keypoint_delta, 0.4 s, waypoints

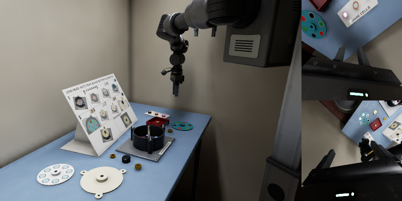R 288 -9 1198, 0 100 0, -88 0 -48, 110. L 159 341 1277, 0 100 0, -15 -1 99, 35. Base. Camera 479, 1 29 96, 100 -2 0

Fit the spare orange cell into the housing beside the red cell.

R502500500499500500499499500 L388574471500500500500500500 B500500500
